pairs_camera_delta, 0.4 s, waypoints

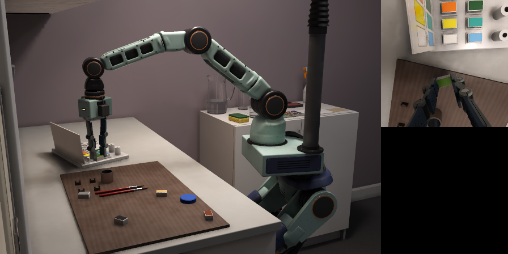R -310 83 1389, 0 97 24, 62 -19 76, 29. Base. Camera 482, -1 -97 -24

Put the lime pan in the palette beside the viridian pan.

position x=-35 y=-34 z=+127 rotation rx=+0.5 ry=+9.1 rz=+2.0 grip=-10
